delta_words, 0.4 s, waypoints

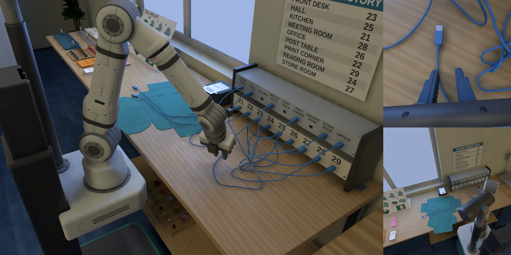R 105 695 894, 19 91 36, 87 1 -49, 25. Base. Camera 745, 0 55 84, 100 0 0

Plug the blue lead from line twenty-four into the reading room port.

R right 24 up 2 away 48 ccw 3 B500500500
